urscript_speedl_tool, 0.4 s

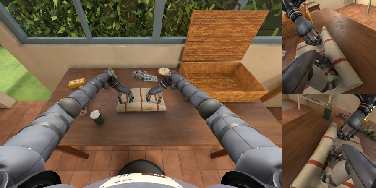R 93 638 422, 0 94 -34, -100 0 0, 45, tips 15 17 124, 21 78 126, 4 77 125, -13 77 122, -27 79 109. L -110 637 425, 0 94 -34, -100 0 0, 45, tips 14 -17 125, 21 -77 126, 4 -76 125, -13 -77 122, -28 -79 109. Base. Head 0 52. Camera 664, 0 79 62, 100 0 0

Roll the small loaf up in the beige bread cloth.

speedl(in_tool([-0.003, -0.010, -0.001, 0.00, 0.00, 0.00]), a=5) # right
rq_move(135) # right
set_thumb([0.000, 0.000, 0.000]) # right
set_index([0.000, 0.000, 0.000]) # right
set_middle([0.000, 0.000, 0.000]) # right
set_ring([0.000, 0.000, 0.000]) # right
set_little([0.000, 0.000, 0.000]) # right
speedl(in_tool([-0.003, 0.010, 0.000, 0.00, 0.00, 0.00]), a=5) # left
rq_move(136) # left
set_thumb([0.000, 0.000, 0.000]) # left
set_index([0.000, 0.000, 0.000]) # left
set_middle([0.000, 0.000, 0.000]) # left
set_ring([0.000, 0.000, 0.000]) # left
set_little([0.000, 0.000, 0.000]) # left
set_base([0.000, 0.000, 0.000])
set_head([0.00, 0.00])
